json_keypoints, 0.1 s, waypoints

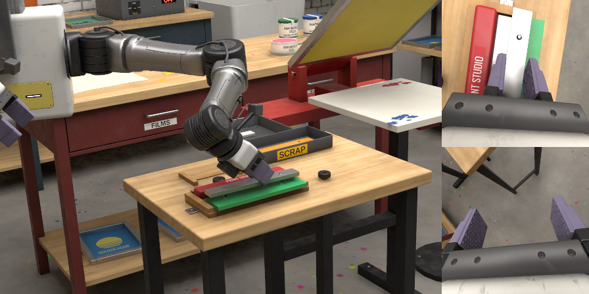R 492 57 198, 5 63 -77, 98 -19 -9, 94. L 541 545 59, -24 65 -72, 94 35 0, 27. Camera 1976 240 608, -94 15 -32, 17 98 -6
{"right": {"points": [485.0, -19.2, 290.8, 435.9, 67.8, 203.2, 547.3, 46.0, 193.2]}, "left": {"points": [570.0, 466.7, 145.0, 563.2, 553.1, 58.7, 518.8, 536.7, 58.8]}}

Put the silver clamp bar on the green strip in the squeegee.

{"right": {"points": [485.1, -19.2, 290.9, 436.1, 67.9, 203.4, 547.5, 45.9, 193.4]}, "left": {"points": [569.9, 466.6, 139.2, 557.6, 550.9, 53.0, 524.5, 538.8, 53.0]}}
